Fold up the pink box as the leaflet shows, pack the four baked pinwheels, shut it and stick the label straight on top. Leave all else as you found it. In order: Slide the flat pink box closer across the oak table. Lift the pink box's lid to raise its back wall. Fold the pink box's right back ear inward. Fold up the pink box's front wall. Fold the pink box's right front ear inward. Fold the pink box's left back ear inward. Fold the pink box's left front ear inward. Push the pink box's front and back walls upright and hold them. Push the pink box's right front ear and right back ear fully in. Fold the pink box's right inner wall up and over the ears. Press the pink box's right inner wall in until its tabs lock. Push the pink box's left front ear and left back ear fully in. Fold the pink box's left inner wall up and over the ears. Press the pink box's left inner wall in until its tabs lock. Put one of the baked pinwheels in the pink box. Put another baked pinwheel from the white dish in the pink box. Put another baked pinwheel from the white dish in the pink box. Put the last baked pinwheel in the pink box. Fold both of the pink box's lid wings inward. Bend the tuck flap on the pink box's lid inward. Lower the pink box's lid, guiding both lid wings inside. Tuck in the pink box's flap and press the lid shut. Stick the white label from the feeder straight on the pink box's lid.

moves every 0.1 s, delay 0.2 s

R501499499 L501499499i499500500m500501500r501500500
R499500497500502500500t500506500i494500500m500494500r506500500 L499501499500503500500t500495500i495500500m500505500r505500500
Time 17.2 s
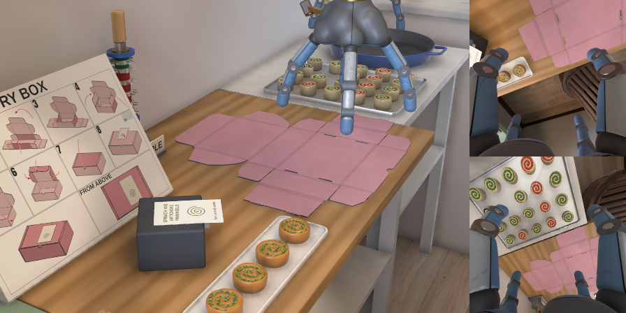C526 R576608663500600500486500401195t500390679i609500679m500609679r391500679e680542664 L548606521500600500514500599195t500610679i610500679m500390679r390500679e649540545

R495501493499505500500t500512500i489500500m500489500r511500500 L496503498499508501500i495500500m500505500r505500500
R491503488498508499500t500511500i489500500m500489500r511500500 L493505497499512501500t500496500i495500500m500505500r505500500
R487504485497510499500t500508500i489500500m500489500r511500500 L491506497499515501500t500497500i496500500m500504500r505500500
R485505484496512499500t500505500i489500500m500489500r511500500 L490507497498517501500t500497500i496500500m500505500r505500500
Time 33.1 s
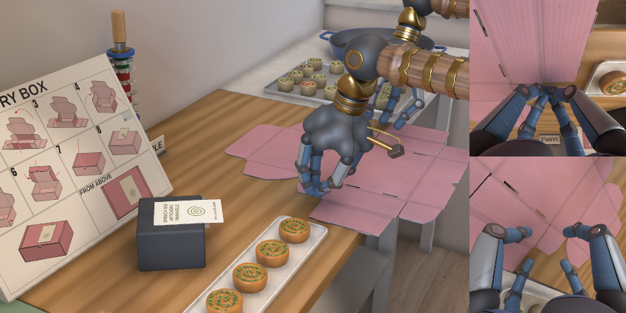C526 R581648611465589469420489559090t500445679i554500679m500554679r444498679e681572564 L543653531473595515524521405000t500507678i510498678m499490678r489499680e631574440

R485500509487509501500 L547500514505500510500t500477485i466502476m501534476
R485500509488509500500 L547500514505500509500t500482489i472502482m501527482r530500480
R485499509488509500500 L546500514506500509500t500488492i481501488m502519488r521500487
R485499508487509500500 L547500513506500509500t500494496i490501494m502510494r512500493
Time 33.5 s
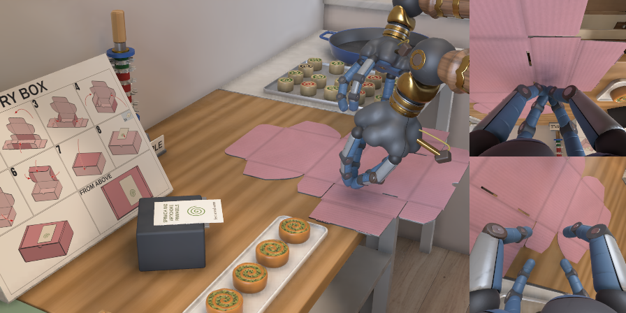C526 R573648615459580457430503571090t500445679i555500679m500554679r445500679e673569574 L565652538458588523520533408000t500507679i510498679m499490679r489499680e635573428

R485499509487509500500 L547500513506500509500t500498498i495500497m502505497r506499496
R486500509488509500500 L542502511505500509500i495500497m502505497
R486500509488509500500 L531505509504500507500r507499496
R485500508488510500500 L520508506503501504500m501505497
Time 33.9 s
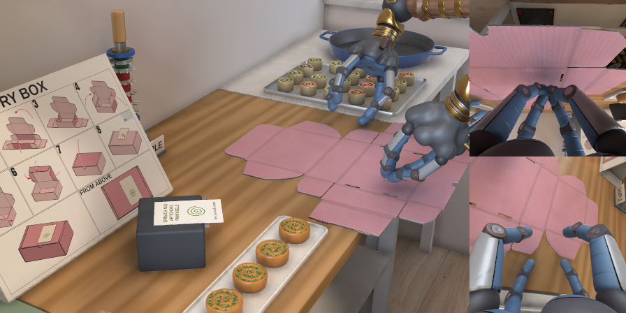C526 R567648619454572448439517577090t500445679i555500679m500554679r445500679e666564584 L582652544448580529515542411000t500508679i512498680m499489679r487499680e637572423

R485500508488510500500 L508510502
R485500508488509500500 L502509499t500497498
R485499508488509500500 L500507498i495500497
R487499507490508500500 L500506499i495501497
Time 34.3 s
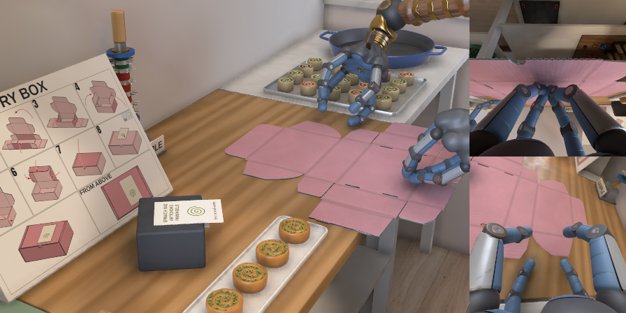C526 R559648623445560442452534581090t500445679i555500679m500554679r445500679e657556594 L589656546443576532512546412000t500508678i512498679m499488679r487499680e637572424

R491499505492506500500 L500505499t500490494i484501491m501516490r518499490
R494499503494505500500 L500504498t500481488i472501481m501528481r530500480
R497498500497503500500e484476520 Lt500477484i466502475m501534475r536500473
Lt500477485r536500474
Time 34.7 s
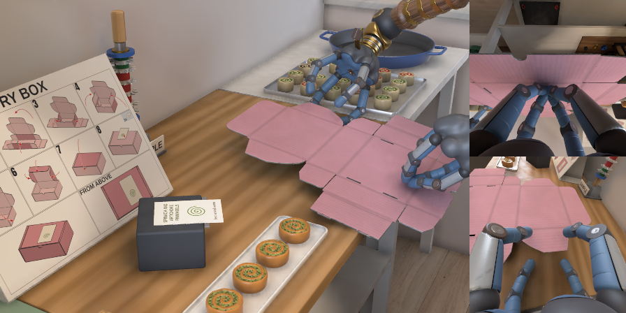C526 R554648626439551440460545579090t500445679i555500679m500554679r445500679e647543607 L590658546444576532512546412000t500507678i511497679m499489678r489499680e637573425

L499501498i466502476
Lm501534476r536501474
hold
Lt500479485i467503476m501533476r535500474
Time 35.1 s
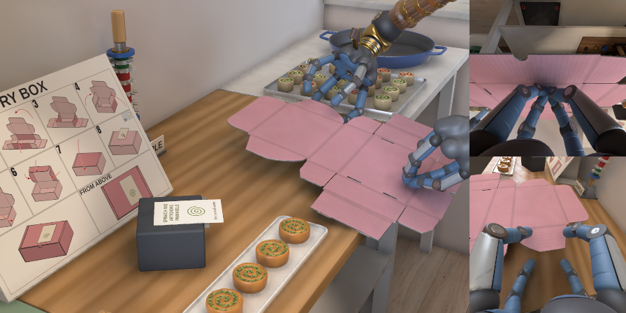C526 R553648626438551440460546580090t500445679i555500679m500554679r445500679e645541608 L590658546444576532512546412000t500506678i510497679m499490678r489499680e637573425

R500498497 Lt500484490i475503483m500525483r527500482
R496498491e501508491 Lt500491494i484503490m500516490r518499489
R492498484e507520478 Lt500497498i494503496m499507496r508500495
R490498477 Lt500498498i496502497m500504497r506500496
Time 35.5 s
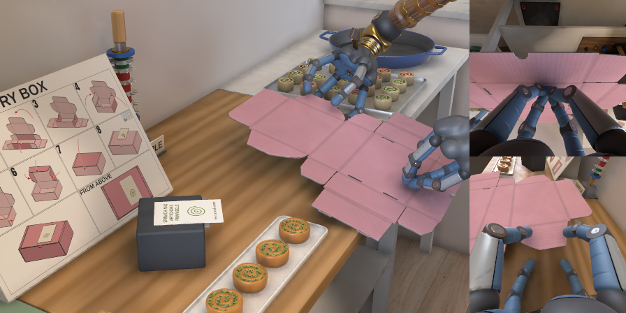C526 R552648625439551440460546580090t500445679i555500679m500554679r446500679e645543607 L590658546444576532512546412000t500507678i510498679m499490679r488499680e637572425

R488498474 L500499498t500498498r507500496
R488498475 L500497498t500488493i482502489m500518489r521500488
R490498480 L499494499t500480487i470502480m501530480r532500478
R495498488 L496487500500499501500t500477484i466502475m501534475r537500473e496500499
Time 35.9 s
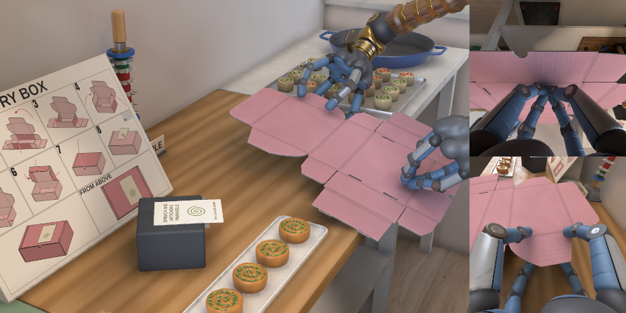C526 R548648617439551440460546580090t500445679i555500679m500554679r446500678e649552595 L589658546444576532512546412000t500508678i512498679m499489679r487499680e637572425

L490482503502500503500t500477485m501533476
L479485507504500507500i466502476r536500474
L470493509505500509500m501533476
L474500508504500508500
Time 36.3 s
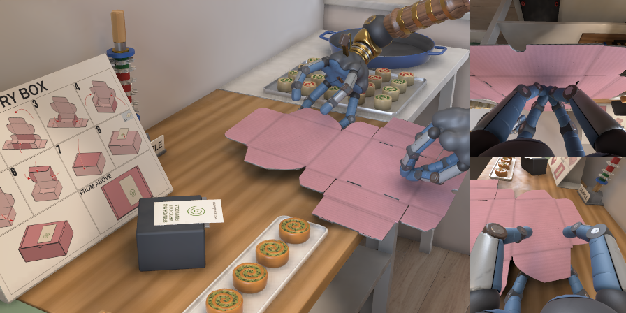C526 R546648613439551440460546580090t500445679i555500679m500555679r446500678e649554593 L584652548440572534510549413000t500506678i510498679m499491678r489499680e636573424

L483506505503500505500t500477485i466502475
L492511502502500503500i465502475r537501474
L499513500t500480487i470502479m501529479r533500477
L501512499t500486491i478502486m500521486r524500484
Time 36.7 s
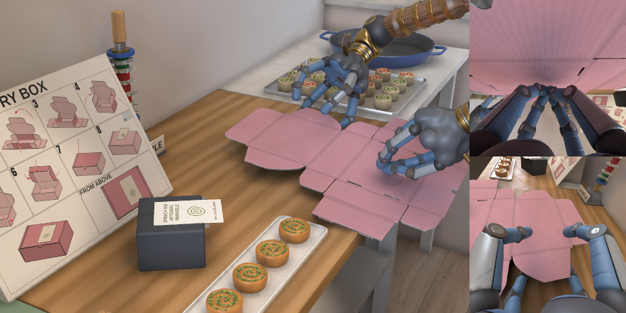C526 R545648613438551440460546580090t500445679i555500679m500555679r446500678e649554593 L576653551434566537506553415000t500506678i510498679m499490679r489499680e636573428

L501509498t500493495i487501492m500512492r515500491
L501507498t500484489i476502483m500525483r527500481
Lt500478484i467503475m501535474r537500472
Lt500478485m501535475
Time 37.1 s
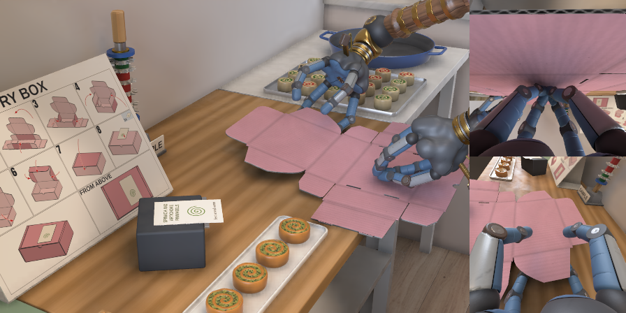C526 R546648613438551440460546580090t500445679i555500679m500555679r444501679e649553593 L575657551434565537506554416000t500506678i510496679m498489679r488499681e636573429

Lm502535475r537501473
R501498498r502499500
R502496497503498502500 Li467504476
R504494495507495505500 Lr538501473
R505492494511492507500r503498500
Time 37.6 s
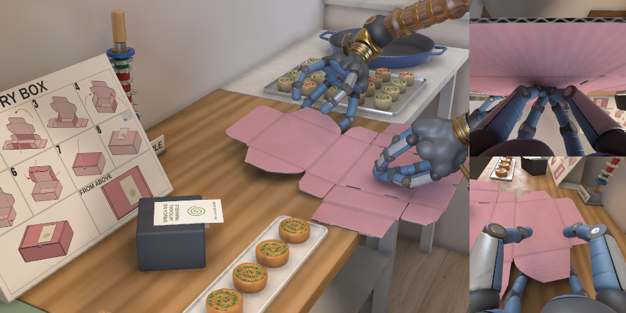C526 R546647613438551440460545580090t500445679i555500679m500555679r444501679e650555591 L575657551434565537506554416000t500505677i509496678m498490679r488499680e636573429

R506490493512491509500
R506490493512490509500
R507490493513490509500 Lt500478485
R508489493513490509500
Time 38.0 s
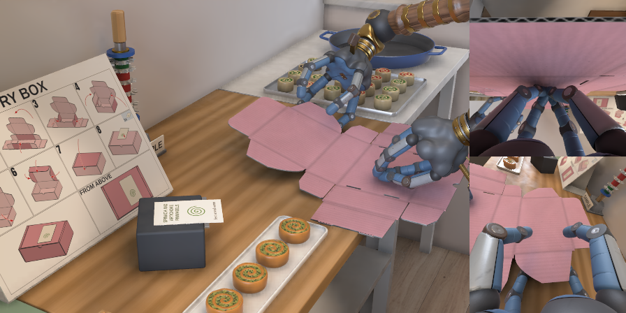C526 R548644610439554441446527580091t500445679i555500679m499556679r446500679e657560585 L576657551434565537506554416000t500505678i509496678m498490679r488499681e636573429

R508488492513490508500m502498500r499501500
R509487491514491508500m503497499
R510487491514490508500
R511488491513490508500m503497499
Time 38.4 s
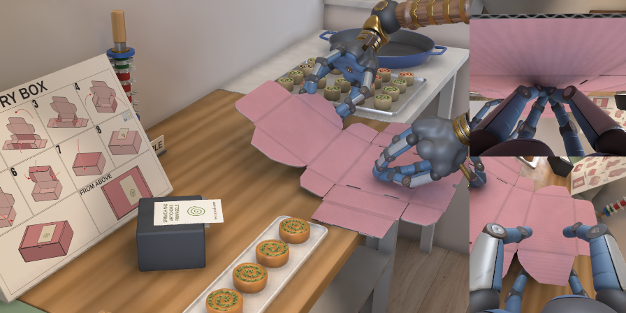C526 R552639607441559445432500573092t500445679i555500679m499556679r446500679e665566577 L576657551434565537506554416000t500505678i509496678m498490679r488499681e636573429

R512488492513489507500m503497500
R513489492513489507500m503497500
R513489491513489508500
R514490490513489507500
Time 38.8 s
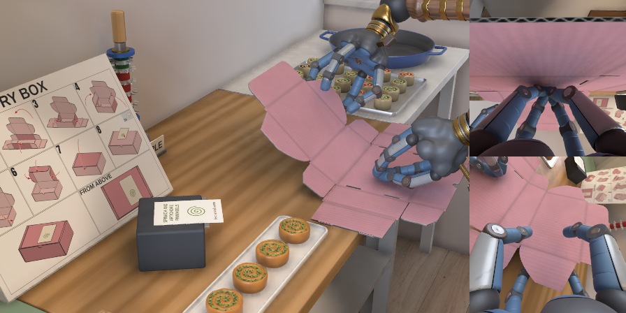C526 R556635605443563448423480561091t500445679i555500679m500555679r446500679e672569571 L576657551434565537506554416000t500505678i509496678m498490679r488499681e636573429

R515490490512489507500
R517490490512488507500m502497500
R518491490513488507500
R520491489513488507500
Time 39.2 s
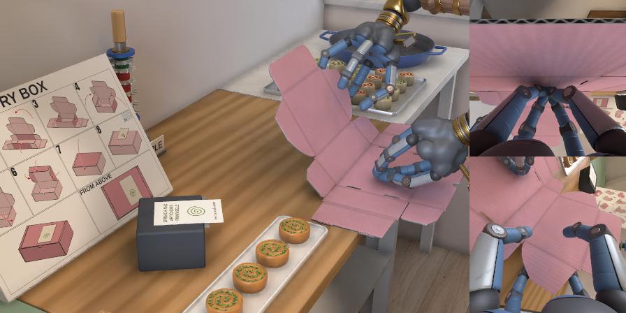C526 R563631601444567452418462542090t500445679i555500679m500555679r446500679e679571564 L576657551434565537506554416000t500505678i509496678m498490679r488499681e636573429

R523491487513488506500
R525491486513489506500
R528492485513489505500
R532494484513488504500
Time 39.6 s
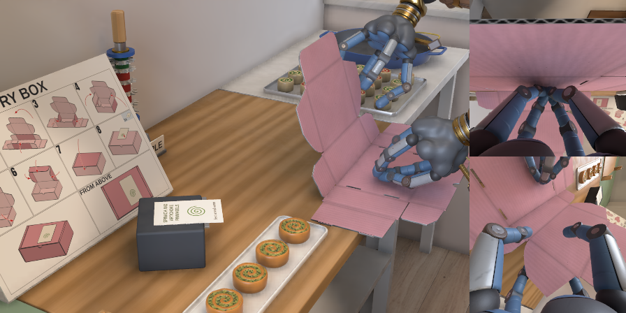C526 R572627597445571456417447518089t500445679i555500679m501554679r445500679e687573555 L575657551434565537506554416000t500505678i509496678m498490679r488499681e636573429

R534497483514489505500
R536503482514491507500m501500499r501499499
R537509481514494509500
R537514481514496510500
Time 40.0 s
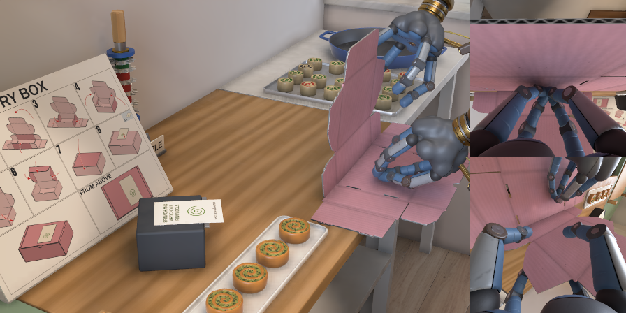C526 R586625590446575463421440493088t500445679i555500679m501553679r444501679e700574541 L576657551434565537506554416000t500505678i509496678m498490679r488499681e636573429

R536519482514496510500m500501500e546488462
R530521484512498509500r502499500e545487473
R520517490508500506500m499501501e531490484
R496500503498501499500r503499500
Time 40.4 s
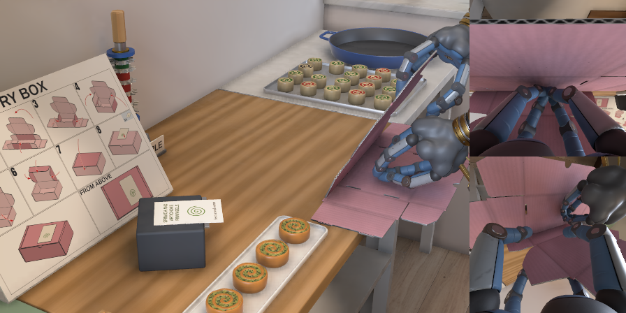C526 R602633582436573476432432472089t500445679i555500679m501554678r444501679e719569525 L576657551434565537506554416000t500505678i509496678m498490679r488499681e636573429

R473483514489503492500
R462478519485503489500r503498499 L500505499
R462481520484504489500
R465487521485505490500
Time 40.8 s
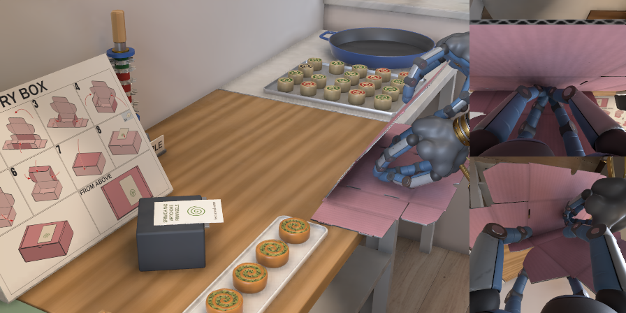C526 R595629586441575470427434481090t500445679i555500679m500555679r446500679e710572534 L576657551434565537506554416000t500505678i509496678m498490679r488499681e636573429

R468493522486507492500r500499500
R470498523486509494500
R472501524486511495500
R477504526487511495500r499500501
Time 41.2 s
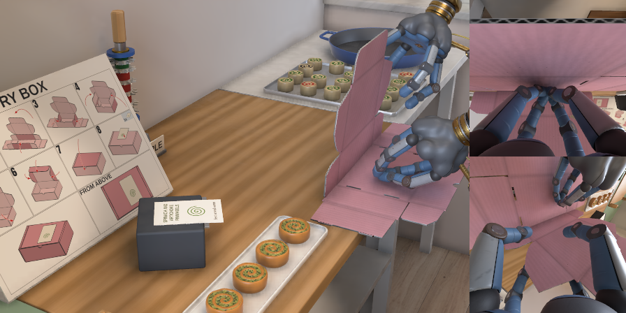C526 R580625595446573458418442504090t500445679i555500679m500555679r447499678e692574551 L576657551434565537506554416000t500505678i509496678m498490679r488499681e636573429

R482505525488510495500r499501501 L500503499
R492504518493507497500 L500498499
R500501510498503499500 L500491499500500499500
R504499506500501500500 L499486500500501496500i466503475
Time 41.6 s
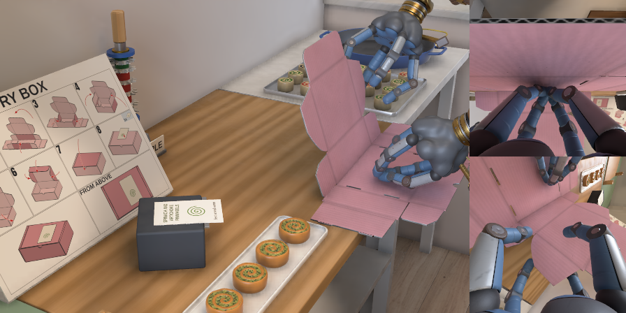C526 R572627605445569453417450524090t500445679i555500679m500555679r446500679e681572561 L576657551434565537506554416000t500506678i509496679m498490679r488499681e636573429

R505499506500501500500 L497486501499501491500
R504500506 L494492502499502487500
R503500506500501500500 L492496504499503483500
R503500507 L492498505499503482500
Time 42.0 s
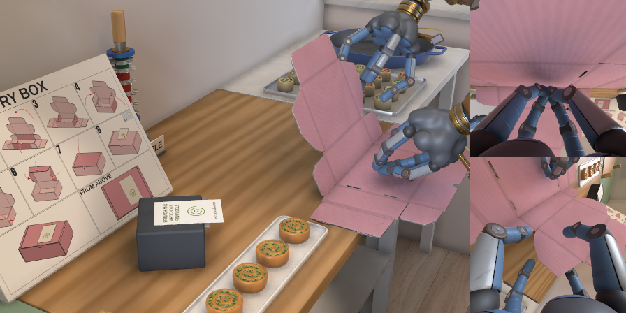C526 R574628608445569454417451526090t500445679i555500679m500555679r446500679e681572562 L574652552443573537511552415000t500506678i510497679m498490679r489500681e636573427

R503500507499501499500 L492498506499503482500
R504499507 L492499505499503482500t500483489i474503482m501526482r529500480
R504499507 L492498505499503481500t500489493i482502489m501518489r520500487
R503500506499501500500 L492499504499503481500t500496498i492502496m500508496r511499494
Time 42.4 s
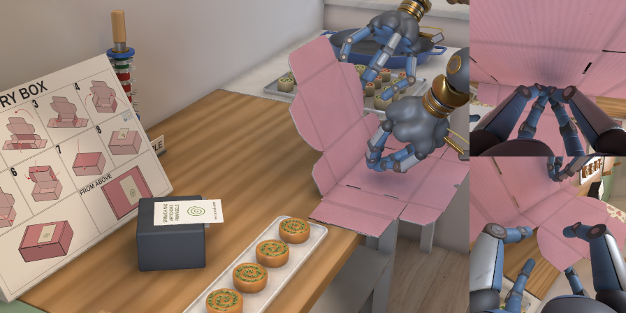C526 R575628611445569454417452528090t500445679i555500679m500555679r446500679e680572564 L572652554464585538519547414000t500506678i510497679m498490679r488500681e634574433

R503500506 L492499505499503481500t500498498i495501497m500505497r508499495
R503499506 L492500505499503482500r508499496
R503499506 L492499505499503483500t500497498
R503500505499501499500 L493499503499503485500i494501497m501506497
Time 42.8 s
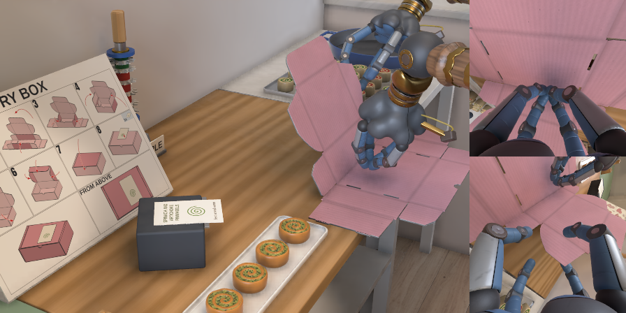C526 R576628615444569453417452529090t500445679i555500679m500555679r446500679e679571565 L569652557491592538527539412000t500508679i512497680m498489680r487500681e631574445

R503500504 L495499502499502488500
L498499501499501493500
Lt500497498
Li494501497
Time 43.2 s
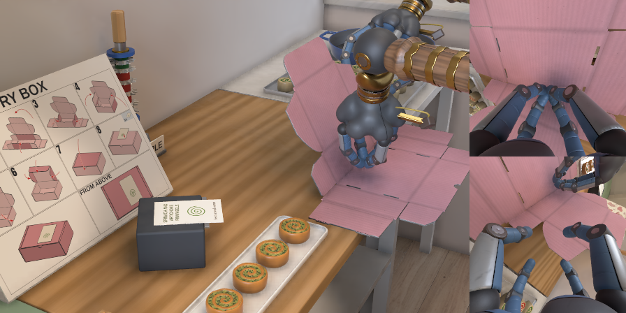C526 R577628617444569453417454531090t500445679i555500679m500555679r446500679e678571567 L567652559511592536531532410000t500508679i512497680m498489680r487500681e627573455

hold
Lm500505497r508499496
hold
Li495501497
